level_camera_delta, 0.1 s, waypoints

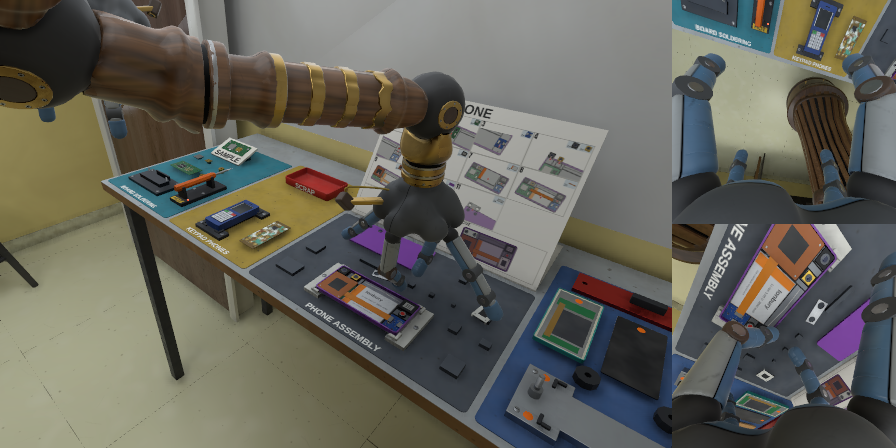R 137 417 519, 4 100 4, 70 -6 71, 28, tips 0 -24 179, 142 0 161, 0 23 179, -146 0 158. L -353 199 675, 0 100 0, 93 0 36, 195, tips 0 110 179, 110 0 179, 0 -110 179, -110 0 179. Camera 469, 2 53 85, 100 -3 0

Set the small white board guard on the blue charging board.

R567498476499505502494t500503499i503500497m500497499r501500501 L500500500500501500500
